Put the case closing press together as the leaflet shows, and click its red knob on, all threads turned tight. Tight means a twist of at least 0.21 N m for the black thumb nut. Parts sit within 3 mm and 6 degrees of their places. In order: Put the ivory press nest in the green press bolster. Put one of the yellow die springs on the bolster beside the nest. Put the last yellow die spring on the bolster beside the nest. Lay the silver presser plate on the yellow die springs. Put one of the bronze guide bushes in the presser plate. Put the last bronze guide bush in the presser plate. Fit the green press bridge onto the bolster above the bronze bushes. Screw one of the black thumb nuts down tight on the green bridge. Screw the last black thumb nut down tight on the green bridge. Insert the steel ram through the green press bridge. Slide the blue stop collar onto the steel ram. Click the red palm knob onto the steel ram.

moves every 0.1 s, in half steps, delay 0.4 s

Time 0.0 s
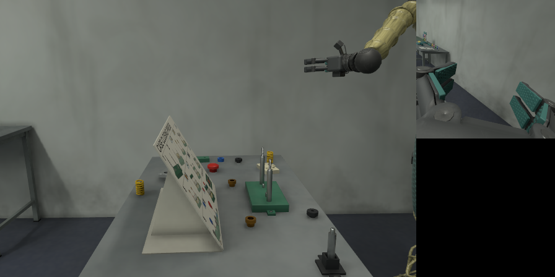C514 R612511594448507585585501552112e725453614

hold
B500500503
B500500512
B500500524
R496500497 B500500536
B500500547
B500500556
R498500498 B500500564
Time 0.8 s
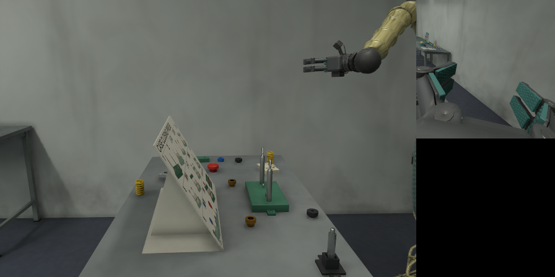C514 R610511591446507584584501554112e723453614

B500500570
R498500498 B500500574
B500500576
B500500577
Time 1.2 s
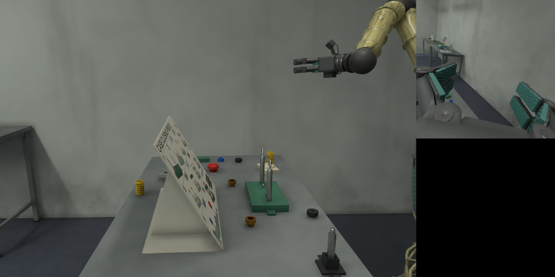C514 R593511575434507575575501566112e703453615

B500500576
B500500573
B500500567
B500500560
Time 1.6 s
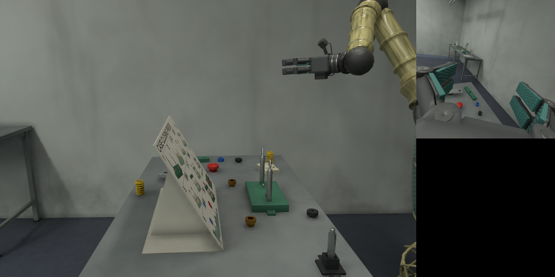C514 R573511547419507558558501581112e673453610

B500500551
B500500541
B500500530
R502498502 B500500519
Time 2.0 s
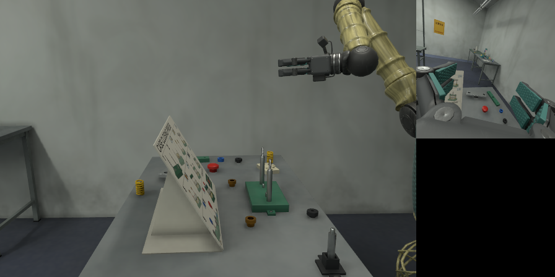C514 R561511517408507540540501592112e644453600

hold
R502500502
hold
R500500500
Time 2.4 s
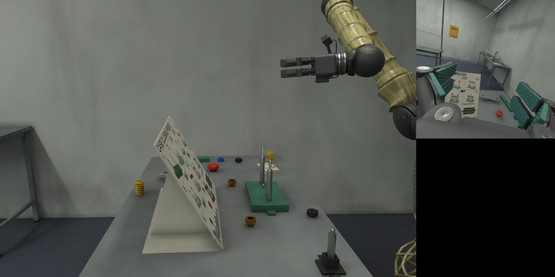C514 R558511500405507529529501596112e628453590

hold
hold
hold
R497502504
R493506513498504498500
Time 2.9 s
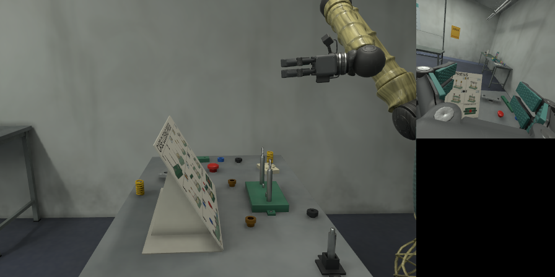C514 R558511500404507528528501596112e627453590

R489510526495508495500e503508517
R484516540492510490500e507514526
R481522553490514488500e509518536
R477530567486518487500e508524542
R475540577485520485500e511530549
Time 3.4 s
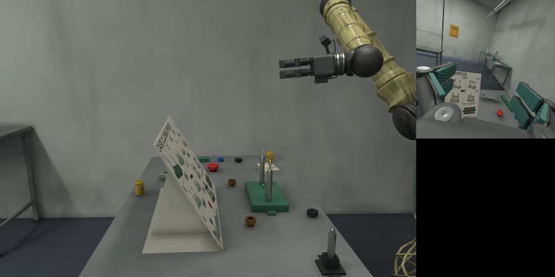C514 R556512503405509531531503595112e627455592

R477546585483522482500e513536556
R480554592480524480500e515542560
R480564598476526477500e514546564
R484572599474526475500e516552564
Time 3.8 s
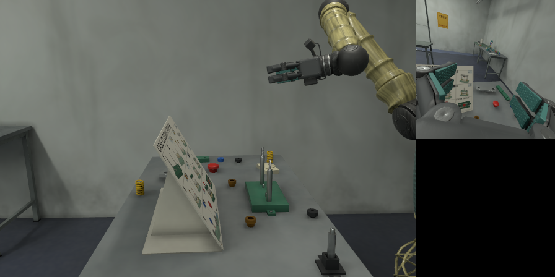C514 R552517515410520539541507591112e629458598

R493580598474528475500e518558565
R499588596473528474500e518562563
R504592593471528474500e520564561
R509596585471528474500e519566557
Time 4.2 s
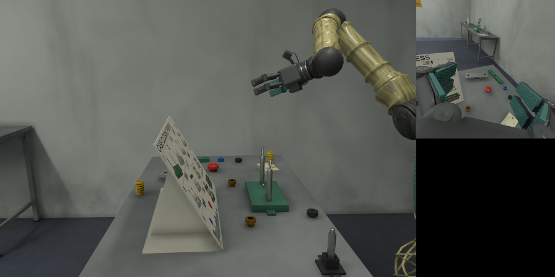C514 R547530535423541549558513580112e632467612

R515600576471528474500e518570555
R520598565473526474500e517570550
R524596556472524476500e518568544
R526592546474524478500e518566542
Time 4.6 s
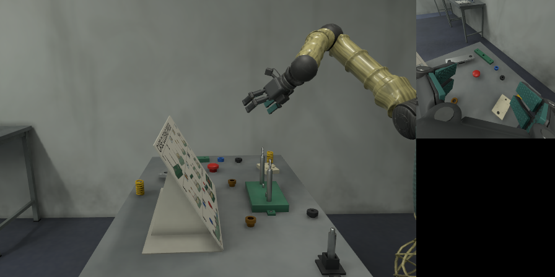C514 R547550556444565552576515563112e636481626

R527586538476522479500e515564536
R527580530478520479500e514558531
R526572522479516482500e515552527
R524562515482514486500e512546521
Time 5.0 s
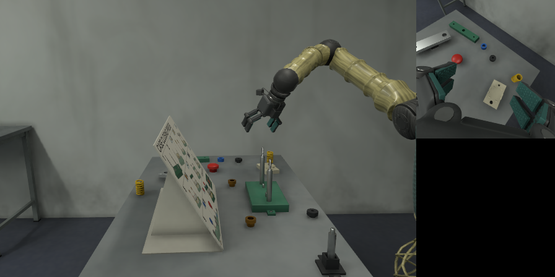C514 R551572570468584544589512544112e640497637

R518550510486512489500e509538516
R515536507490510490500e507530514
R512524502491506492500e506520509
R506514501
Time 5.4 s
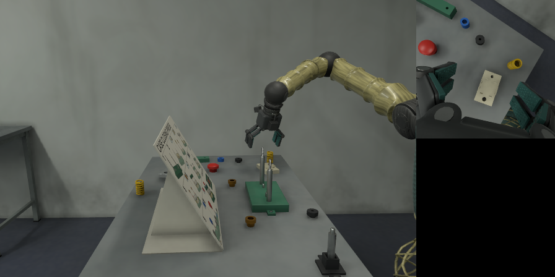C514 R557589577486594532595504529112e643510645

R502504500498502500500
hold
R500498498500500500500
hold
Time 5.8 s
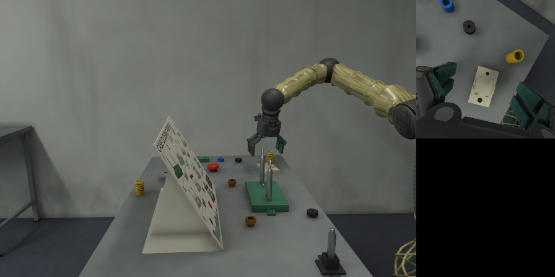C514 R560596578494597525597500523112e645517648

hold
hold
hold
R500498498
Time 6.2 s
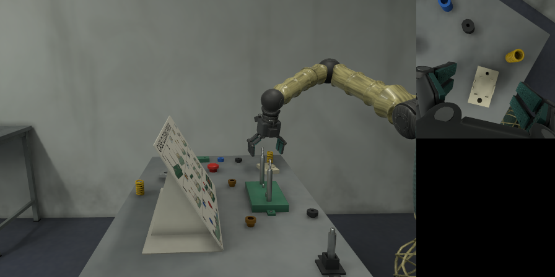C514 R560597578494597525597500523112e645517648

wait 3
R502516500500500500476e497526505
R505532503e496554511
R505542505e497562514
R504542503e498554512
R502532498e496540507
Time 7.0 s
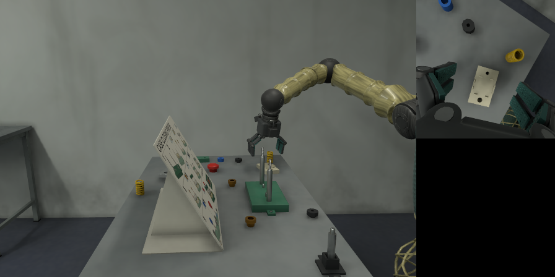C514 R560598578494597525597500523110e645519648

R502520498502500500488e495526503
R502512498
R500506500
hold
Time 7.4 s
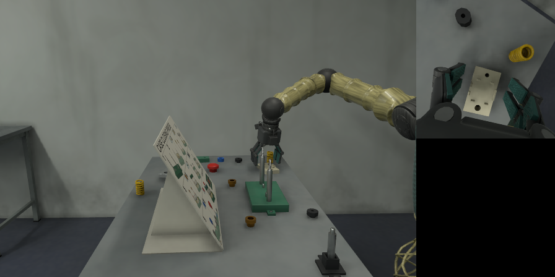C514 R560606579494597525597500523088e645531651

hold
R502500498500498500460
R502500498500500500460
R500500498500500500469
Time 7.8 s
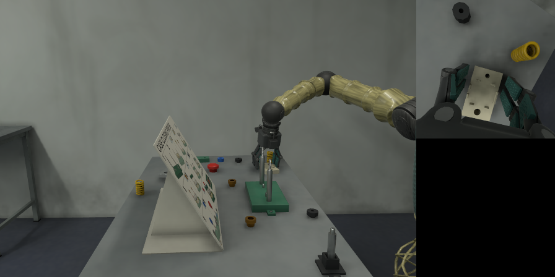C514 R560608579494596526597500523076e644532651

hold
hold
R500498500
hold
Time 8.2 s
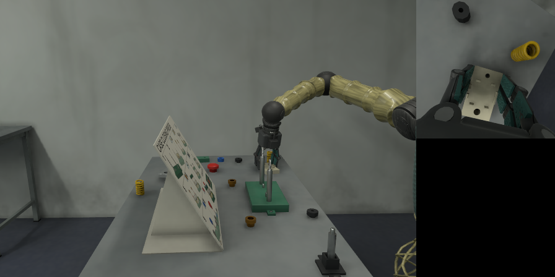C514 R561608579494597525597500523058e644532651

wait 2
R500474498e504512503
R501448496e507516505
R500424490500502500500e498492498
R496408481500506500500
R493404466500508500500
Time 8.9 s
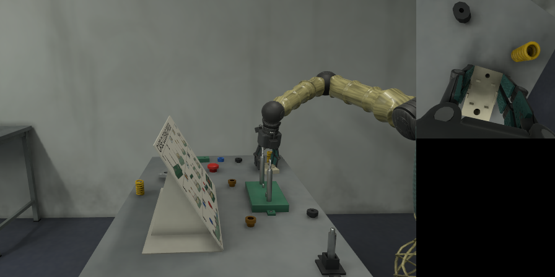C514 R561608579494596526597500523058e645533652

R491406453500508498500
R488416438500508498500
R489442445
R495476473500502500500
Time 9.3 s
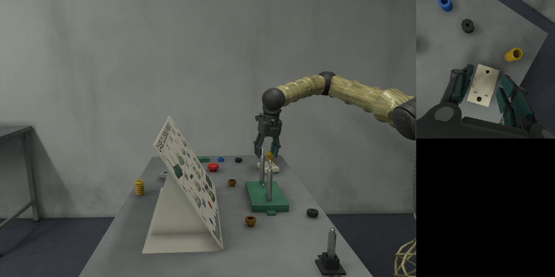C514 R560590576494597525598500521057e643526650

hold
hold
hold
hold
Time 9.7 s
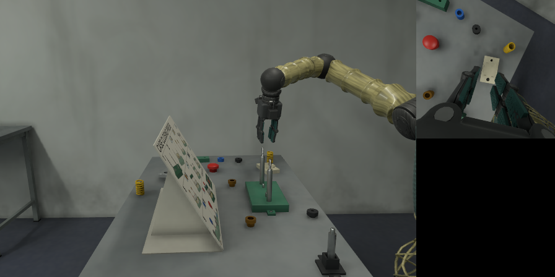C514 R558576565496596526599500516034e637511643

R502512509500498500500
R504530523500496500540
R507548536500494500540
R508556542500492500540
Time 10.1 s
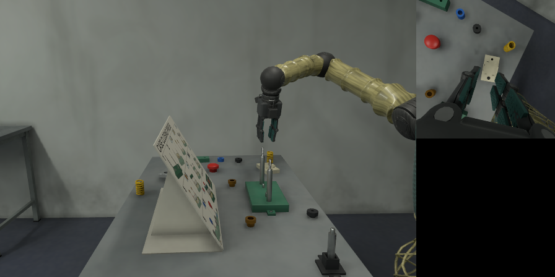C514 R558575565496597526599500516034e637510642

R510558543500492500540
R509554538500492500500e529588530
R507540528500492500500e522580523
R504526519
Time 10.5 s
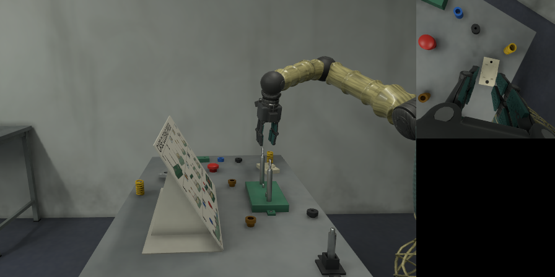C514 R559582570496597526598500519048e639517646

R502512509502498500500
hold
hold
hold
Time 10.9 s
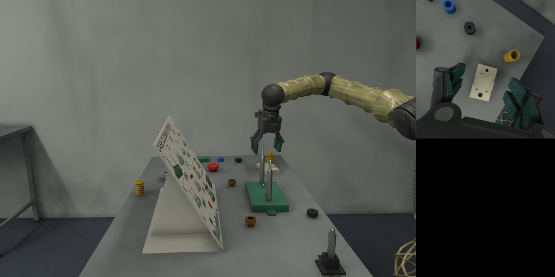C514 R560594578494597524597500525087e646537652

hold
hold
R500518498
R502538500
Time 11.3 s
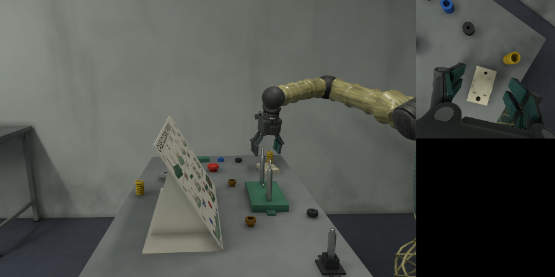C514 R560594579494597525597500526087e646537653

R502548500
R500548498
R500538498
R500526498500500502489
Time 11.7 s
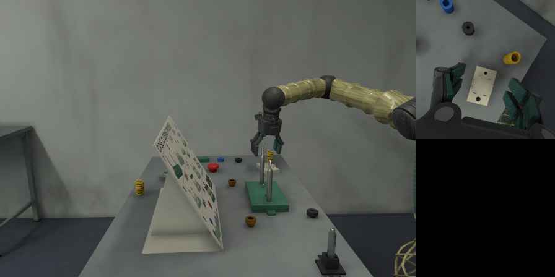C514 R561597579494597525597500526087e646538653

R500512500
R500506500
hold
hold
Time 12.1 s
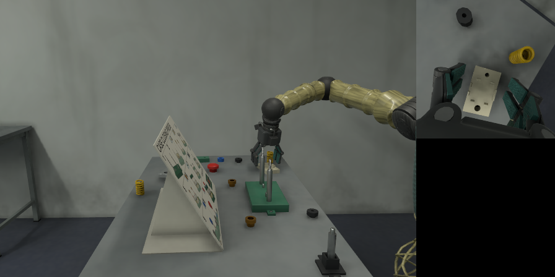C514 R560606579494597525597499526087e645539653

R502498498500500500460
R500498498500500500460
R500498498500500500469
hold
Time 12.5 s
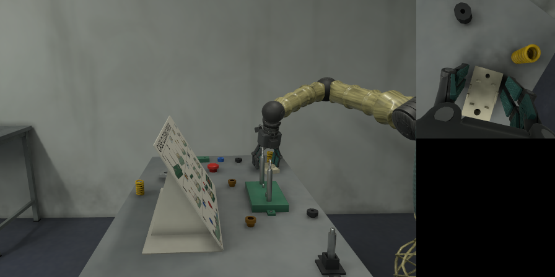C514 R560608579493597525597500526076e646540653

hold
hold
hold
hold
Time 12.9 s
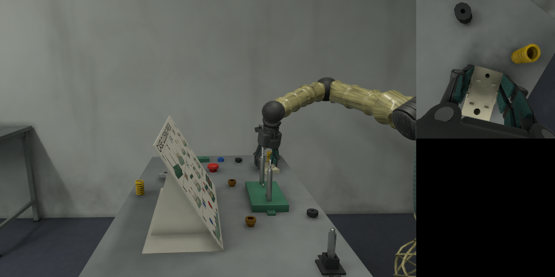C514 R561608579493597525597500526057e646540653

R500474498
R501448496
R498422489500502500500
R496408481500506500500
R494402466500508498500
R493406454500508498500
R488414438500508500500
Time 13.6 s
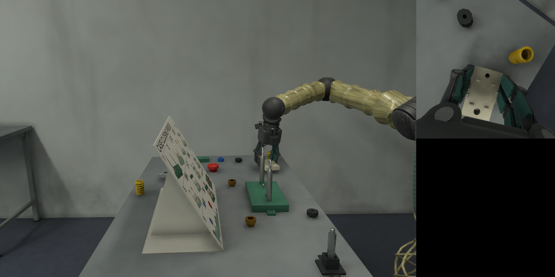C514 R561601579493597525597501526058e646537652

R484426425500508500500e449400449
R484440415500510500500e444402442
R481450409500510500500e440406433
R481460402500508500500
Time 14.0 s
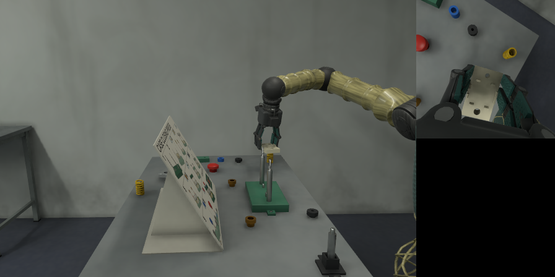C514 R559580571495597525598500520058e639518646

R481470398498508500500
R480478396498510502500
R480486396498510502500
R480492396500508500500e436450414
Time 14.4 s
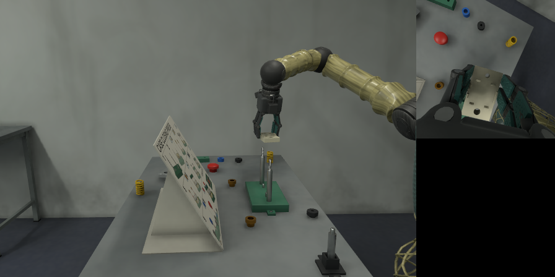C514 R556569555496596526599500514058e630502636

R480498396500508500500
R479502400498508502500
R482504407498508502500
R486506428498506500500
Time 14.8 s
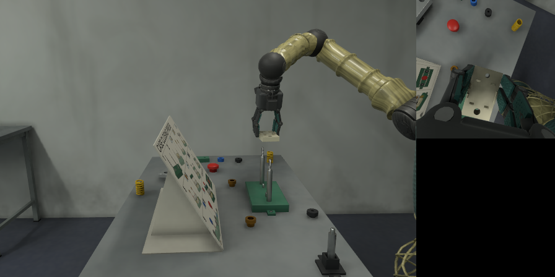C514 R552564533498596526600500507058e616485617

R489506453498504500500e471496462
R494504478
hold
hold
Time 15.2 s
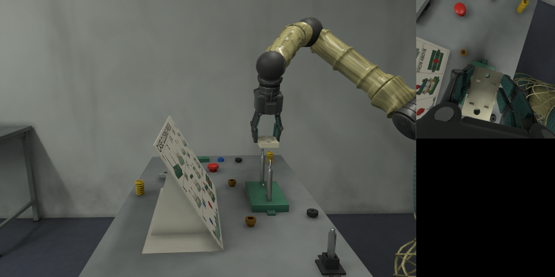C514 R548564511500596527600500501058e603476598

hold
hold
hold
hold
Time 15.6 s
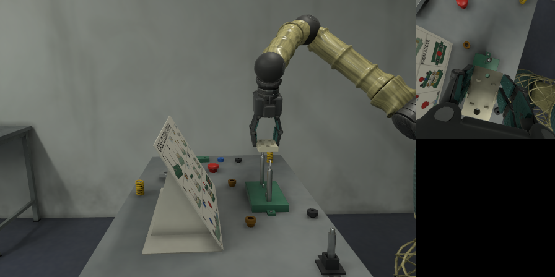C514 R546565505501597526600500499058e599476592

R502500500
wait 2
R500498500
hold
R500506502500502500500
R501520504
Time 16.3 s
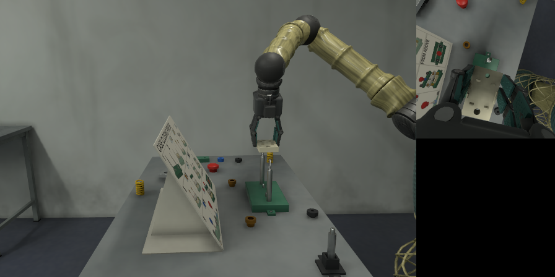C514 R547565505500597526600500499058e600476593

R501538504
R500556502
R500568500
R502572500e474528497
R502570500e474530497
R500568500e475528495
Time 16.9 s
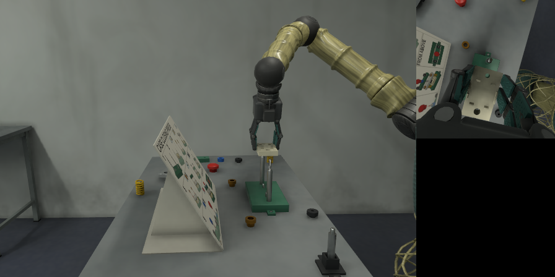C514 R547571506501597526600500498058e597478592

R500564498
R502556498
R502540500
R500524500
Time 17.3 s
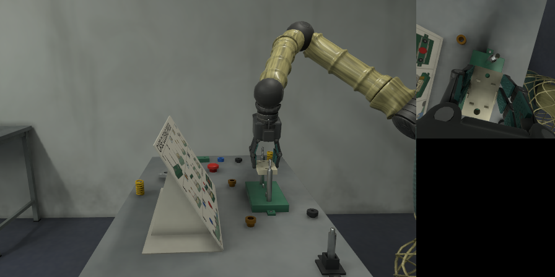C514 R547585506501597526600500498058e593483591

R498514498
R500516498
R500516500
R500514500
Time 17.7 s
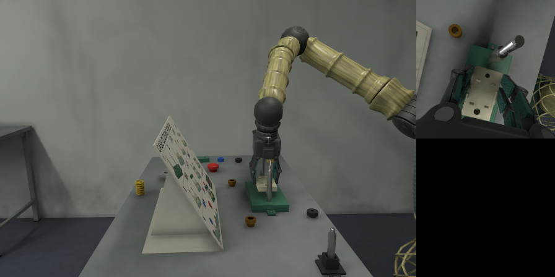C514 R547598506501597526600500498058e588487589

R500508500
hold
hold
R500502502500500500516
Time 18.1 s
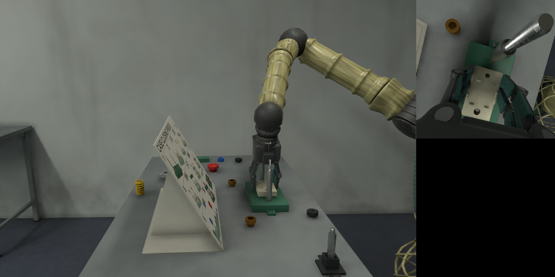C514 R547601506501597526600500499058e587489589

R500500500
hold
R500494500
R500476502
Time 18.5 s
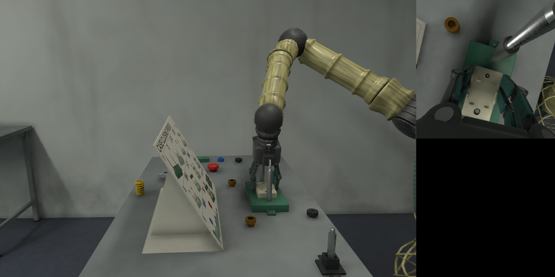C514 R547602506500597526600500499058e586488588

R498456508e519488518
R496446530500494500500e533490539
R493444558502488500500e548494558
R490454580502482500500
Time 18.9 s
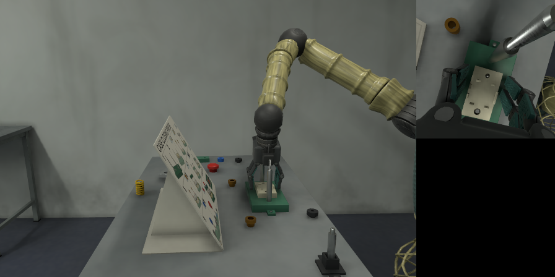C514 R547601506501597526600500498074e587488589

R490464592502474500484
R492474600502470500500
R498480604502470500500
R504486605502470500500e573548594
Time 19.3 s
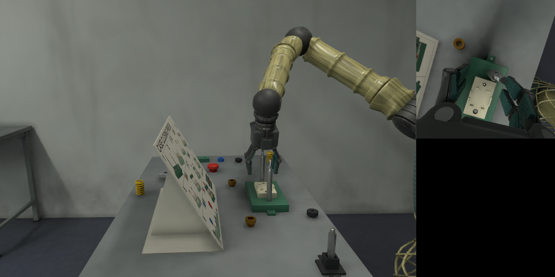C514 R545590515498597526600500505074e594486597

R508490604502468500500e577558593
R514496605504468501500e582566590
R518498604504470501500e585576586
R523500600504470501500e588590583
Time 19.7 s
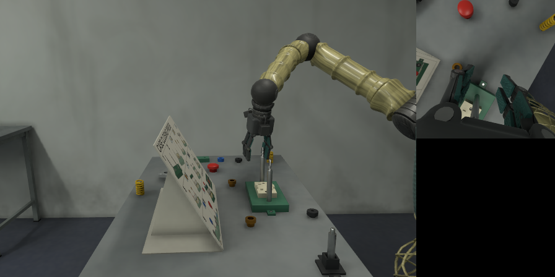C514 R544584537492596525596501526058e609491616

R528500595502472500500
R532504586502474500500
R532506576504476501500
R531506569504476501500
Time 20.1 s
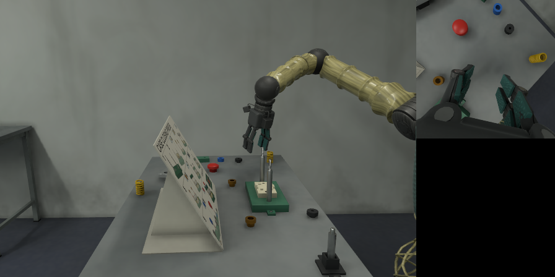C514 R547583560486596524588501548058e627506636

R533506562502478500500
R535510560502480500500
R537512560502480500500e558636507
R544516568502476500500e573618500
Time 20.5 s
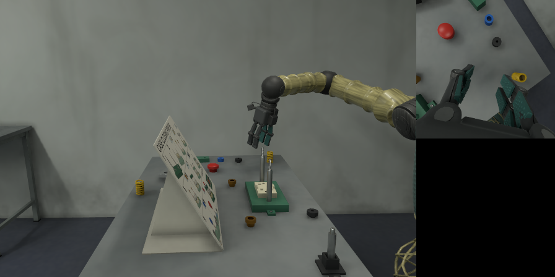C514 R553584578480596521576501565058e646532651

R549518573504474499500e589602502
R541520559504480501500e576572497
R522518533502488500500e547536497
R508510512e519516498
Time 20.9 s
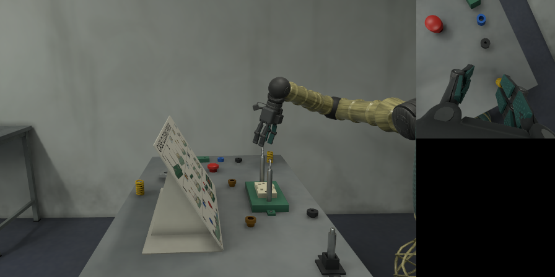C514 R560586591476596518565502576058e659563656

hold
hold
hold
hold
